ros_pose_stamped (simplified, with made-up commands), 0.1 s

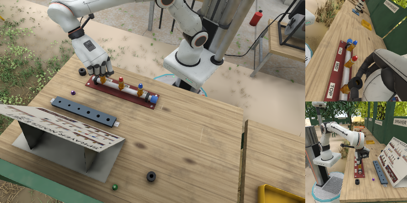R 614 -178 102, 0 0 -100, -3 100 0, 16, tips 24 40 154, 25 90 156, 9 64 90, -15 60 80, -31 59 72. Camera 946 340 767, -47 -29 -83, -64 76 9
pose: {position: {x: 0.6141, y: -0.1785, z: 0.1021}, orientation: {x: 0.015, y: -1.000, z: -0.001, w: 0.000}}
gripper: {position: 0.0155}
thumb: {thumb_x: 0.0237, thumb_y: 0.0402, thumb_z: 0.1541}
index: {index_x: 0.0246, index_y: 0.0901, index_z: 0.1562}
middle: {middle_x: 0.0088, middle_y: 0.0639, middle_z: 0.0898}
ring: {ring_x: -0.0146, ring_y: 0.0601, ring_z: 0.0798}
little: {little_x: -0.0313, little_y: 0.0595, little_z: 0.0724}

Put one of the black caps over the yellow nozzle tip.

pose: {position: {x: 0.6139, y: -0.1783, z: 0.0971}, orientation: {x: 0.016, y: -1.000, z: -0.001, w: -0.002}}
gripper: {position: 0.0004}
thumb: {thumb_x: 0.0257, thumb_y: 0.0472, thumb_z: 0.1521}
index: {index_x: 0.0258, index_y: 0.0832, index_z: 0.1537}
middle: {middle_x: 0.0088, middle_y: 0.0639, middle_z: 0.0888}
ring: {ring_x: -0.0149, ring_y: 0.0604, ring_z: 0.0797}
little: {little_x: -0.0306, little_y: 0.0594, little_z: 0.0722}
